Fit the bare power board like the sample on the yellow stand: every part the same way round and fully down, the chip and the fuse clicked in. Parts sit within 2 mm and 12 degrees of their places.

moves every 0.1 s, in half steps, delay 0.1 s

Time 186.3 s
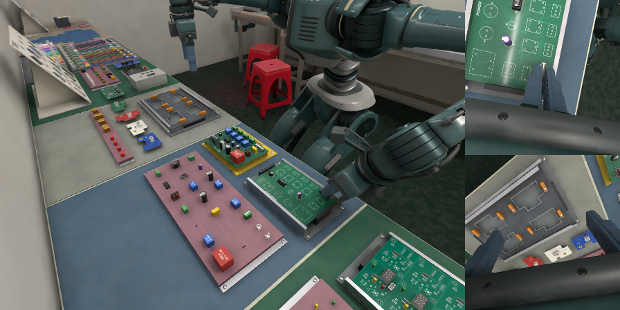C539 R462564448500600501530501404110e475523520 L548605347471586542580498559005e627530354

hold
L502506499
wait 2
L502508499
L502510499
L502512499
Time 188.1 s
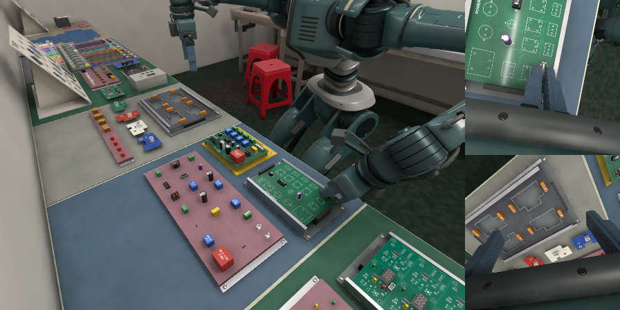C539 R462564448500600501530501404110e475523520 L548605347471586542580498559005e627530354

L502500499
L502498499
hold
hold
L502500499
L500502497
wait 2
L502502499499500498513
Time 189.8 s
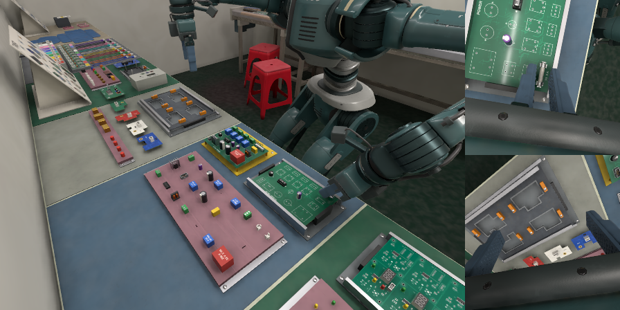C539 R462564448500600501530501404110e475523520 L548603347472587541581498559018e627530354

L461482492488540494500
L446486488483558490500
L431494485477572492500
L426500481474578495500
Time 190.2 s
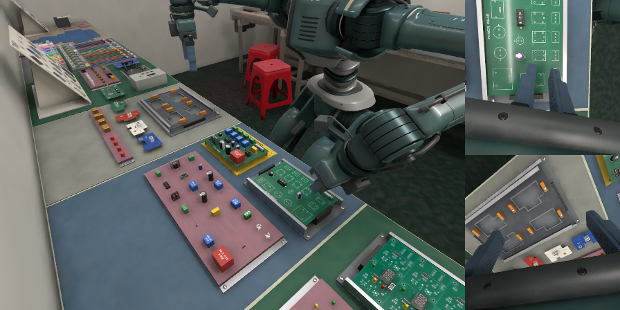C539 R462564448500600501530501404110e475523520 L539599345490592539596498528018e611533346

L422502479472580499500
L420502477471580504500
L418504477472580509500
L418506477474578512500e424502495
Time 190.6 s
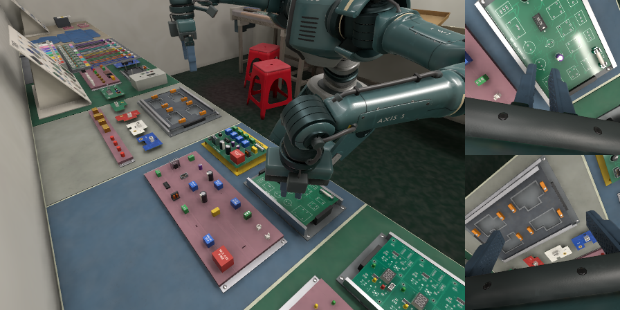C539 R462564448500600501530501404110e475523520 L522599340507598519595499470018e590538342

L420512480478574514500e436502501
L427516483482568516500e450508503
L446524488487550512500e470508503
L466524491492530509500
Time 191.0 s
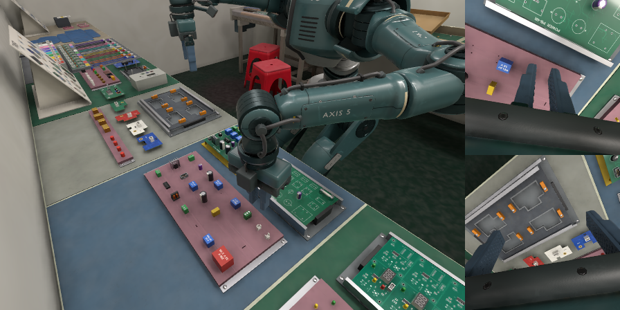C539 R462564448500600501530501404110e475523520 L506602336503600502567499426018e578539342

L484514495496514505500
hold
hold
hold
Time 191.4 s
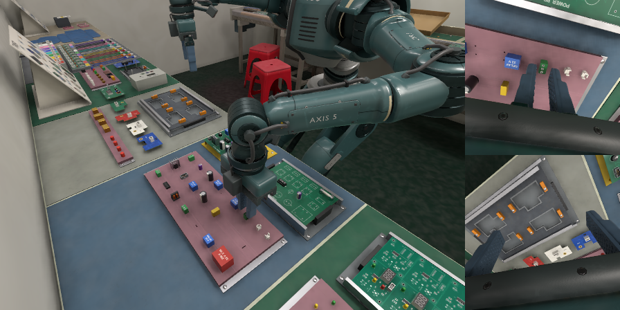C539 R462564448500600501530501404110e475523520 L503605335500600499560499420018e577539342

L501508502
L501516502
L501518502
L500512500
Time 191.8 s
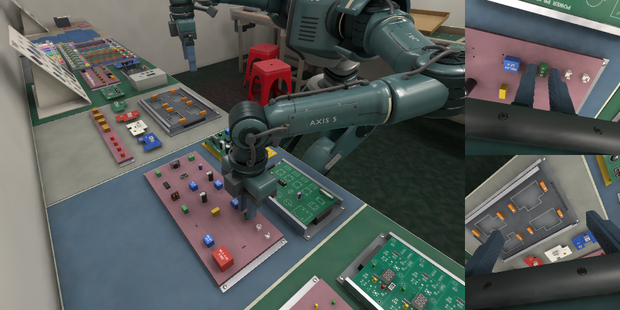C539 R462564448500600501530501404110e475523520 L503607335500600499560499420018e577540342

L500508500
L500506500
hold
hold
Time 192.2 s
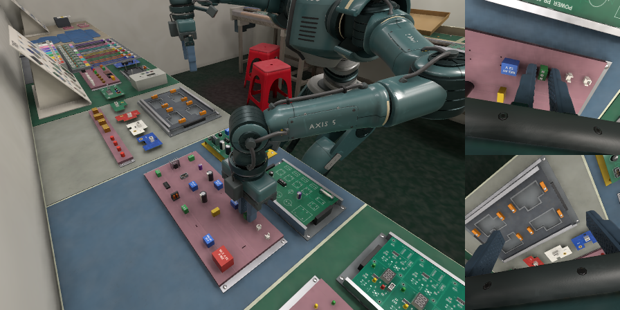C539 R462564448500600501530501404110e475523520 L503609335500600499560499420018e577540342

hold
L500500500500500500488
hold
hold
hold
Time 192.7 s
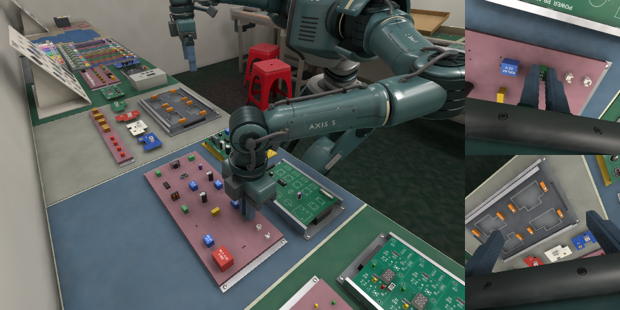C539 R462564448500600501530501404110e475523520 L503609335500600499560499420009e577540342

L500494500
L500482500
L505472504500494500500
L513468508500484500500
L531470514500466500500
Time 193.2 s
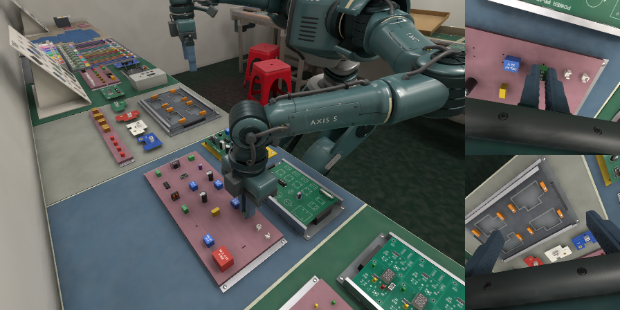C539 R462564448500600501530501404110e475523520 L504605335500600499562499422009e579539342

L550472523500446500500
L568478531500428500500
L576488535500416500500
L580494537502410499500
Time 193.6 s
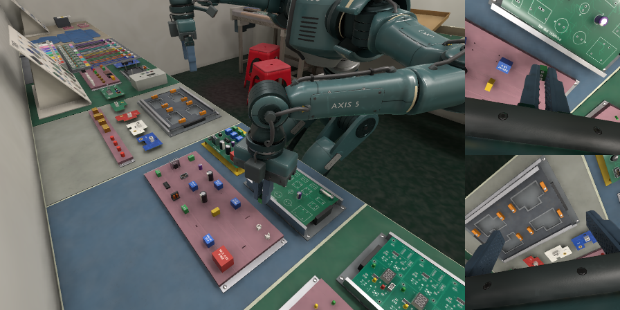C539 R462564448500600501530501404110e475523520 L515599341500600498589499455009e592537342

L580498537503410500500
L582500539501410502500
L580502537500410500500
L572502533502420499500
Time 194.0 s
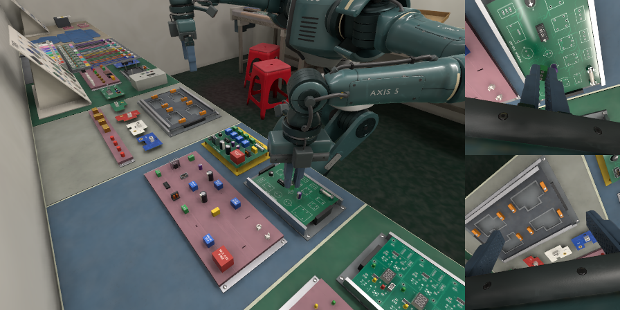C539 R462564448500600501530501404110e475523520 L532599349500600498598500519009e608534345

L559506528502434499500e555494516
L539510518502454499500
L520516510500474500500
L508520504
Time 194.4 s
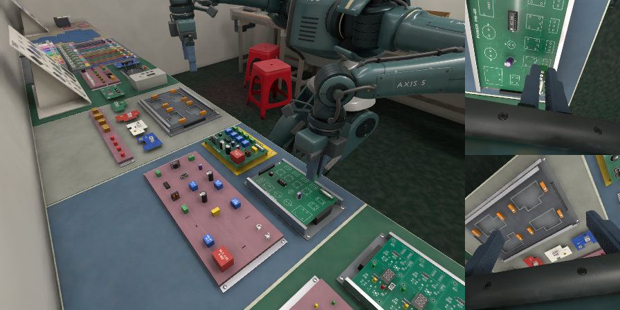C539 R462564448500600501530501404110e475523520 L543600354501600499582500558009e616532348

L501522502500498500500
L499518498
L499510498
hold
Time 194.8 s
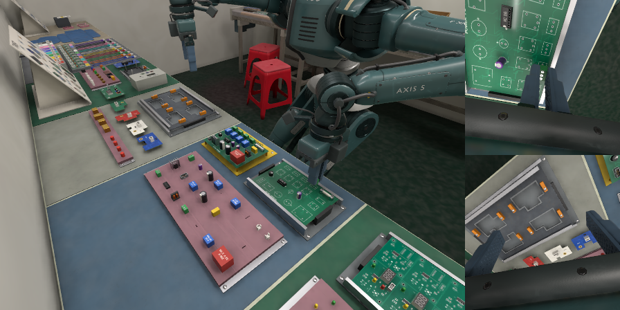C539 R462564448500600501530501404110e475523520 L543604355501600499580499560009e616532348

hold
L502502499497502500500
hold
L502506499
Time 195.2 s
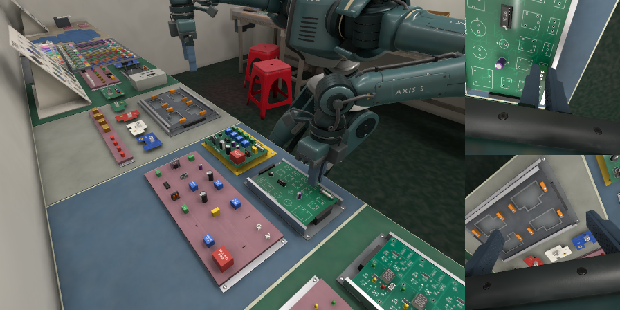C539 R462564448500600501530501404110e475523520 L544604354501600498581500559009e616532348

L500508500
L500508500
L500506500
hold
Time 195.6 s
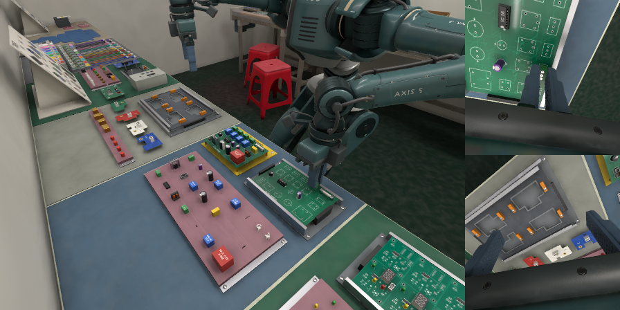C539 R462564448500600501530501404110e475523520 L544606354501600498581500559009e616532348

hold
L499502498500500500510
L499502498500500500508
hold
hold
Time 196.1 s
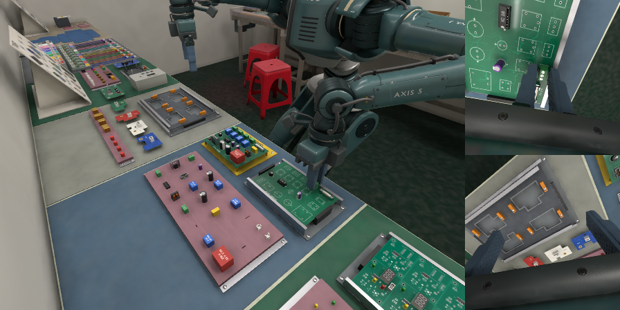C539 R462564448500600501530501404110e475523520 L544606354501600498581500559017e615532348

L500498500
L501488502
L498478501
L487474502
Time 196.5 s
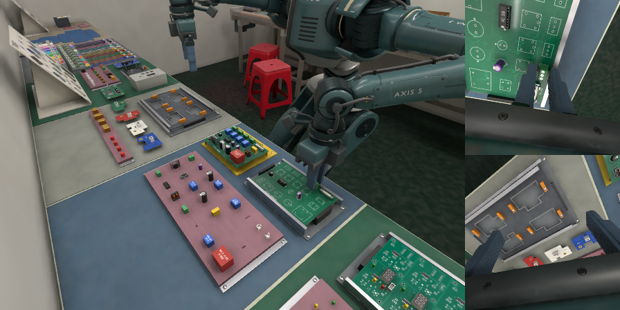C539 R462564448500600501530501404110e475523520 L544605354501600498581500559017e616532348

L469476506
L443480511
L418486514
L400492517
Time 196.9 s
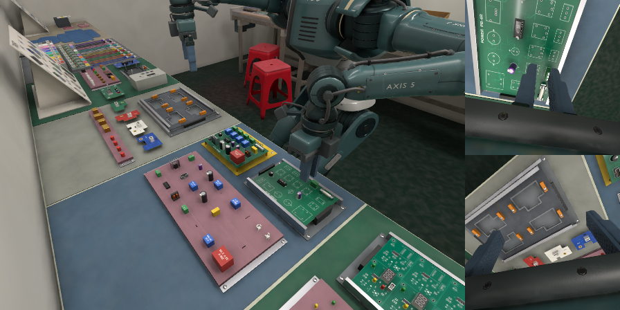C539 R463564448500600501530501404110e475523520 L535600356501600498581500559017e605535344

L392496519
L389498519e387512490
L389500519501500502500
L389500519
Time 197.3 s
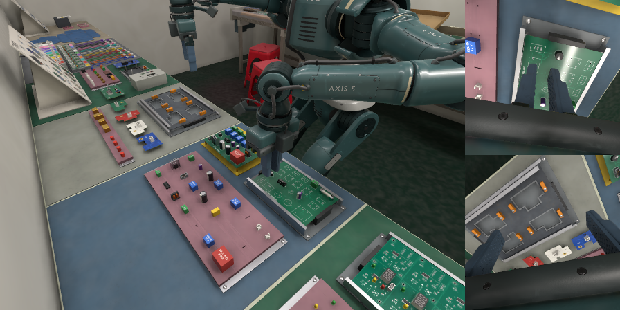C539 R462564448500600501530501404110e475523520 L512599359502600498581500559017e581538342

L390500520
L390500520500500500500
L387500520
L389500519e397500543
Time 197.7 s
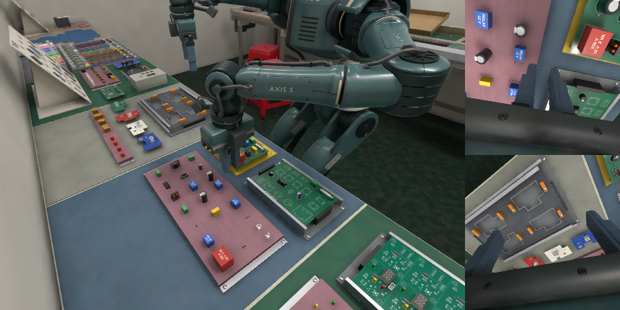C539 R462564448500600501530501404110e475523520 L488600363502600499581499559017e557540347

L388500517e397500553
L390502517500500503500e405502559
L390508517e400504573
L398514514e410502580
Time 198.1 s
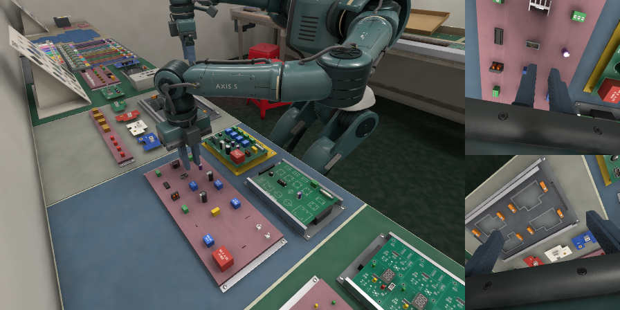C539 R462564448500600501530501404110e475523520 L464600367502600499581499559017e535540360

L408518514501500502500
L433522511
L458524507
L478516501
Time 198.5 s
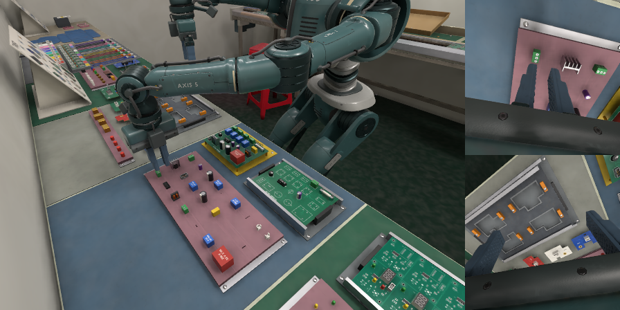C539 R462564448500600501530501404110e475523520 L447604370502600500581499559017e520542377

L492506499
hold
hold
hold
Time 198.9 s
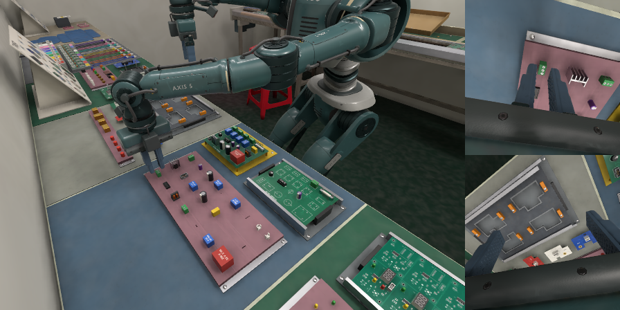C539 R462564448500600501530501404110e475523520 L445605370501600499581499559017e519542378

L502510499498500501500
L502516499
L502518499
L499512498
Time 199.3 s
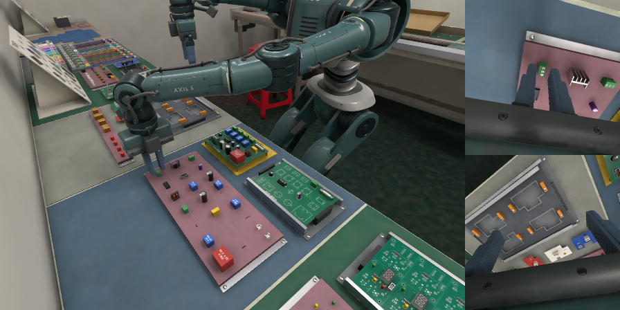C539 R462564448500600501530501404110e475523520 L446607370501600499581500559017e520544378

L500508500
L500506500
hold
hold
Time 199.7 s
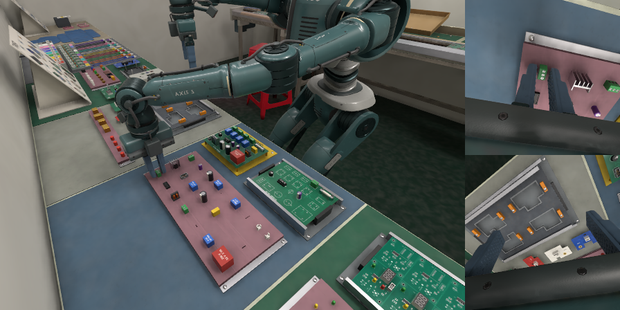C539 R462564448500600501530501404110e475523520 L446609370501600499581500559017e519544378

hold
L500500500500500500489
hold
hold
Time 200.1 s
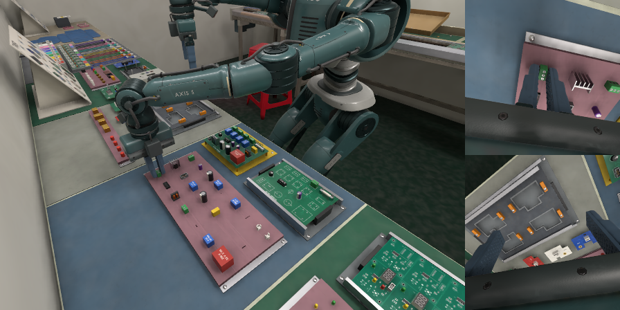C539 R462564448500600501530501404110e475523520 L446609370501600499581500559009e519544378

hold
L500492500
L500480500
L504472499500506500500
L518468497500516500500
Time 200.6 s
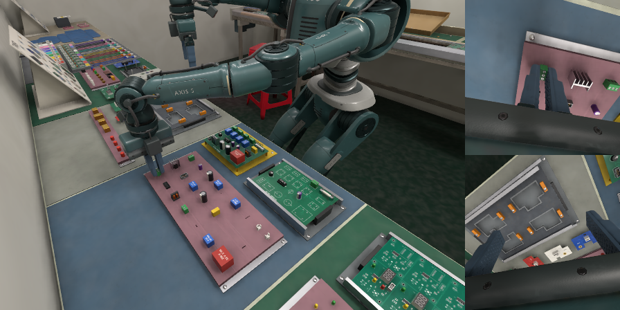C539 R462564448500600501530501404110e475523520 L446606370501600499581500559009e520543377

L539470495500536500500
L564472492500560500500
L583480490502580499500e577488417
L594486489500592497500e582486423
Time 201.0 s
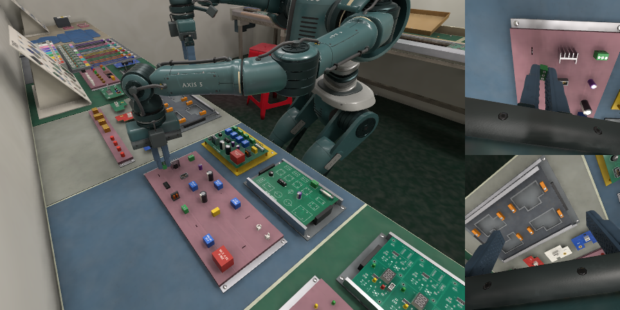C539 R462564448500600501530501404110e475523520 L456600369500600498596501529009e533540361

L600494490500596497500
L602498489500598497500
L603500487500598497500
L603502487500598497500
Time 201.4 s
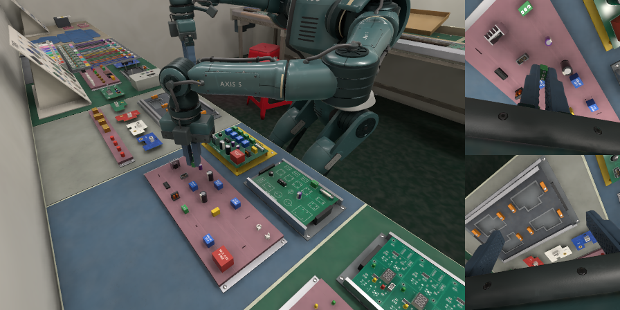C539 R462564448500600501530501404110e475523520 L477599367500600499592500461009e552539349

L602502489502598499500e595492463
L600502487502600499500e596490471
L600500487500598497500e592490479
L602502489500598497500
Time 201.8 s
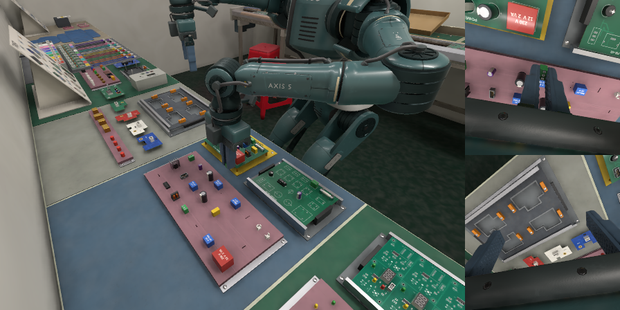C539 R462564448500600501530501404110e475523520 L498599364499600499543500410009e573538342

L600502490502598499500
L599502488502596499500
L600500487499598498500
L599500488500598500500
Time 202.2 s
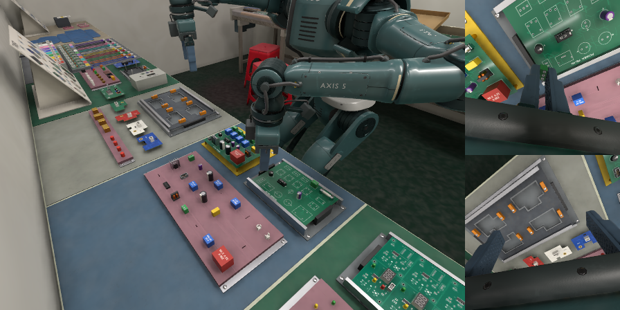C539 R462564448500600501530501404110e475523520 L520599362500600500474500404009e595536342

L590502490500588500500
L574504492500570500500
L551510494499550498500
L525516496499526498500
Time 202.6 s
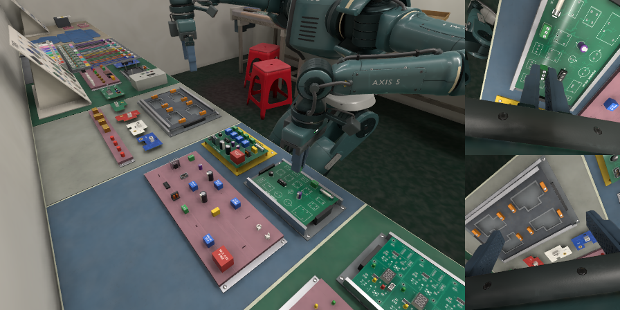C539 R462564448500600501530501404110e475523520 L537599361500600501425500434009e611533346

L508520497500510500500
L502524499
L500520500
L500508500500500500500
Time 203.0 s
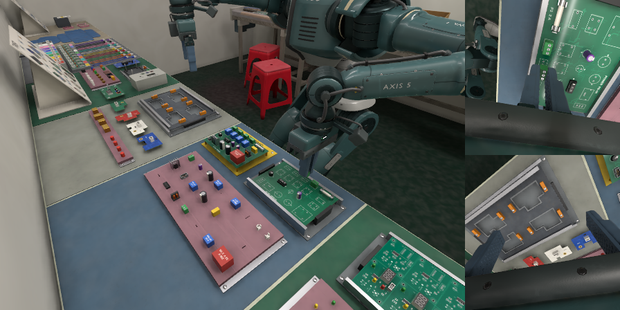C539 R462564448500600501530501404110e475523520 L540604360500600501420500440009e612533346

hold
L500500500
hold
hold
L500502500497500500500
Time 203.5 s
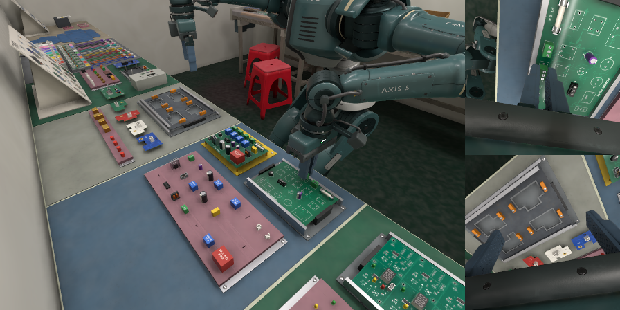C539 R462564448500600501530501404110e475523520 L539604360500600501420500441009e612533346

L500504500
L500506500
L500508500
L500508500
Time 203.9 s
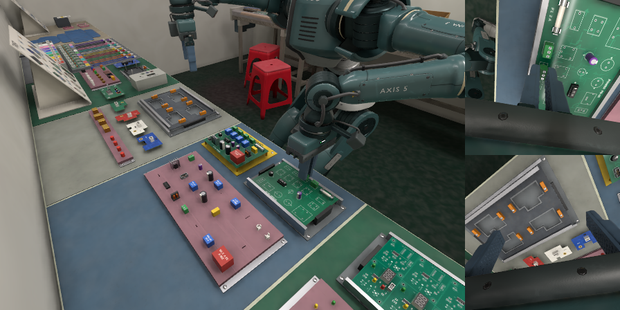C539 R462564448500600501530501404110e475523520 L539605360500600499420500441009e611533346

L500506500
hold
hold
L500500500500500500510
L500500500500500500508
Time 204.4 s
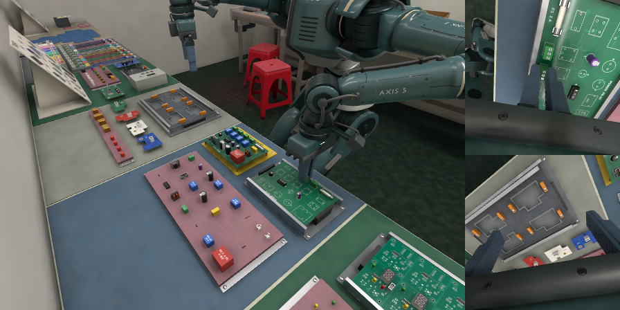C539 R462564448500600501530501404110e475523520 L539606360500600499420500441009e611533346

hold
hold
hold
L500490500
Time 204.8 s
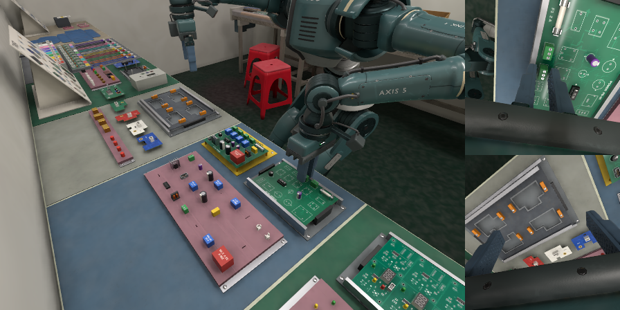C539 R462564448500600501530501404110e475523520 L539606360500600499420500441017e611533346

L500478500
L497472500
L492474499
L472480493
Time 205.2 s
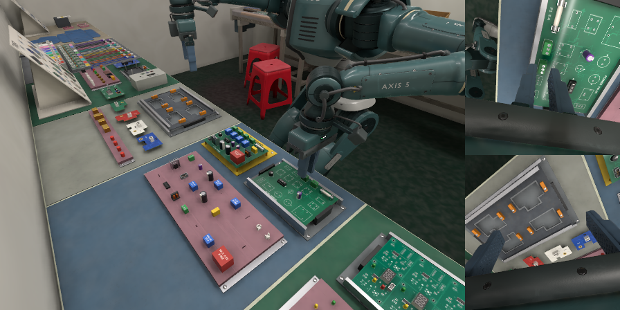C539 R462564448500600501530501404110e475523520 L539601360500600499420500441017e611533346

L449486486
L427492480
L411496475
L402500473e406510485
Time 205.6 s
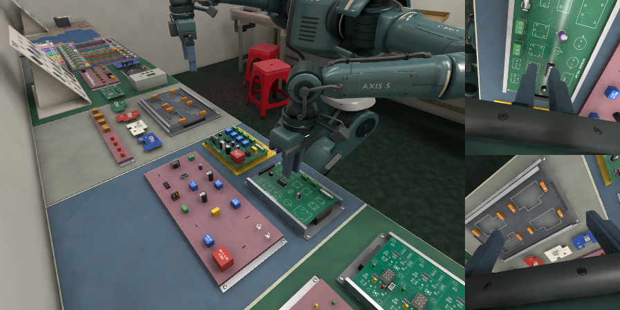C539 R462564448500600501530501404110e475523520 L525599356500600499420500441017e598536343

L398500474501500502500e406506491
L401500475
L402500473
L400500473500500500500
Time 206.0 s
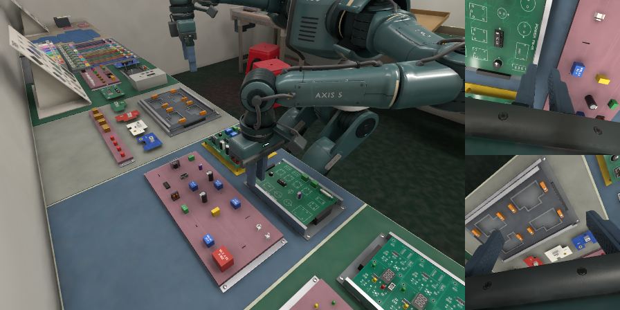C539 R462564448500600501530501404110e475523520 L503599350500600500420500441017e578537342

L400500473
L400504473
L402506473e404502532
L408514474e405504539
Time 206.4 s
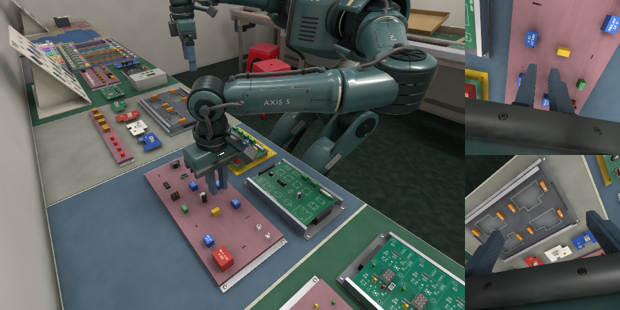C539 R462564448500600501530501404110e475523520 L482600344501600501420501441017e557539347

L416518475e411510545
L440524483e436512538
L462522489e456512528
L482514493e478506514
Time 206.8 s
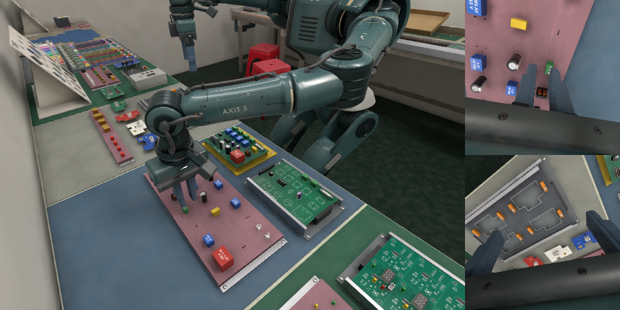C539 R462564448500600501530501404110e475523520 L469604340501600500419501441017e542541355

hold
hold
hold
L499510498501500502500
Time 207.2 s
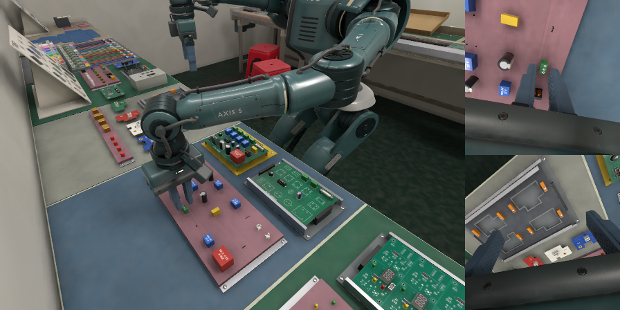C539 R462564448500600501530501404110e475523520 L468605340501600500420500441017e541541355

L499518498
L500518500
L500512500
L500508500
